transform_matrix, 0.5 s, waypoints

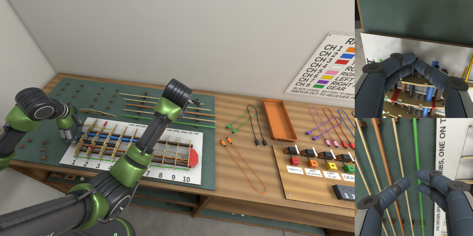R 667 -345 101, 14 3 -99, -97 -19 -14, 9, tips 0 -14 146, 12 12 147, -12 13 147. L 424 21 57, -20 -4 -98, 96 18 -20, 0, tips 0 10 145, 12 -6 145, -12 -10 147. Base. Camera 225 -468 650, 59 17 -79, 33 -94 4
right matrix: 0.190 -0.972 0.136 0.667 -0.982 -0.189 0.026 -0.345 0.000 -0.138 -0.990 0.101; gripper: 0.009; thumb: 0.000 -0.014 0.146; index: 0.012 0.012 0.147; middle: -0.012 0.013 0.147
left matrix: -0.188 0.962 -0.199 0.424 0.982 0.184 -0.037 0.021 0.001 -0.203 -0.979 0.057; gripper: 0.000; thumb: 0.000 0.010 0.145; index: 0.012 -0.006 0.145; middle: -0.012 -0.010 0.147
base: 0.000 0.000 0.000

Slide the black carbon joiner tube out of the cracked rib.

right matrix: 0.190 -0.972 0.136 0.667 -0.982 -0.188 0.026 -0.345 0.000 -0.138 -0.990 0.101; thumb: 0.000 -0.013 0.146
left matrix: -0.189 0.961 -0.200 0.414 0.982 0.185 -0.038 0.072 0.001 -0.203 -0.979 0.057; thumb: 0.000 0.007 0.144; index: 0.012 -0.006 0.146; middle: -0.012 -0.005 0.145
